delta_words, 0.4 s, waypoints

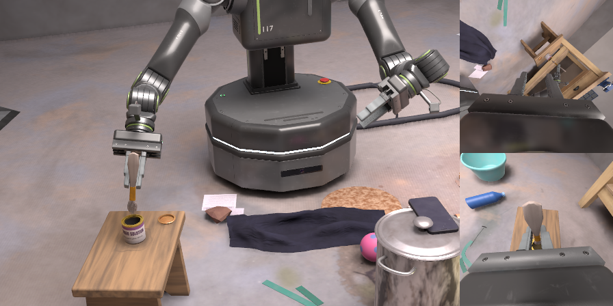R -269 723 1313, -10 63 -77, -99 -16 -1, 16. L 286 676 1482, -82 52 -24, -24 -70 -67, 40. Camera 1121, -3 45 89, 100 7 0

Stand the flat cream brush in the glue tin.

R left 2 down 17 away 2 close 16 L right 0 tipright 1
